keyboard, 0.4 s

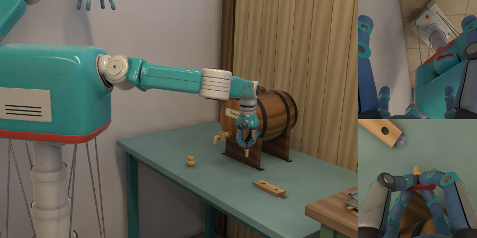R 260 557 1598, 3 100 3, -50 -1 87, 11, tips 0 -9 122, 12 0 121, 0 15 123, -16 0 122. L -327 64 1824, 0 100 0, 97 0 -22, 126, tips 0 73 123, 73 0 123, 0 -73 123, -73 0 123. Base. Camera 705, 0 28 96, 100 -1 0

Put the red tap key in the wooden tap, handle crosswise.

R> a34 r33 w50 i1 e16 j1 x11
